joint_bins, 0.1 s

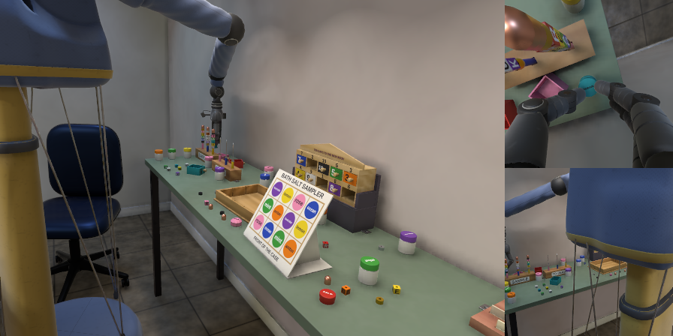R joints 81 1 -111 63 -66 0 103, 837 125 90, 1 0 -100, 63 78 1, 26, tips 0 -16 175, 15 18 177, -15 47 182. Torso joints 922. Base. Camera -338 -1343 442, 68 68 -26, 72 -70 4

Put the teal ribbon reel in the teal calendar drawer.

134 135 131 141 124 128 133 18 128 128 128 128 128 128 128 128 128 127 128 128 128
